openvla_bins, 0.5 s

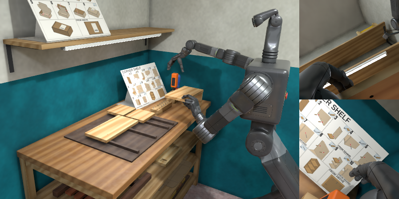R 195 -226 1940, -3 94 34, -87 -19 44, 96, tips 15 -12 123, 21 105 124, 4 106 125, -12 106 122, -28 104 103. L 218 2 1628, -74 -34 58, -11 91 40, 11, tips 15 -35 123, 24 -62 124, 6 -61 126, -10 -43 56, -22 -42 51. Base. Camera 689, 3 -94 -34

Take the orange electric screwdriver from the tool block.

125 176 145 128 122 126 198 128 136 129 128 121 128 128 119 128 128 119 128 128 123 130 128 128 128 128 128 128 1 128 128 128 128 128 128 128 128 128 128 128 128 128 128 128 128 128 128
